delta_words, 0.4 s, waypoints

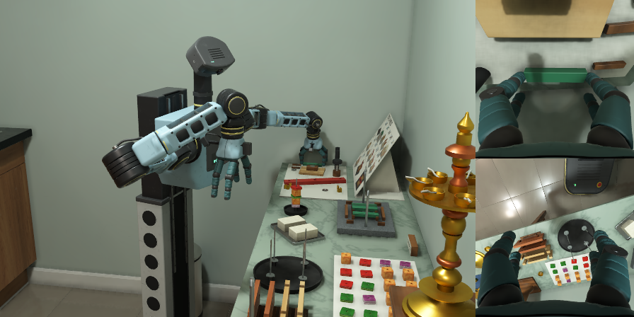R -14 481 1345, 0 100 0, 43 0 90, 112, tips 19 -66 131, 19 66 131, -19 66 131, -19 -66 131. L 357 746 2442, 9 94 32, -96 0 27, 86, tips 18 52 131, 19 -50 132, -19 -57 131, -19 57 131. Base. Camera 776, 0 29 96, 100 0 0

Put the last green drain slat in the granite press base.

R right 0r500500500 L right 0 close 17t500493500i500517500m500500500r500500500 B500500500
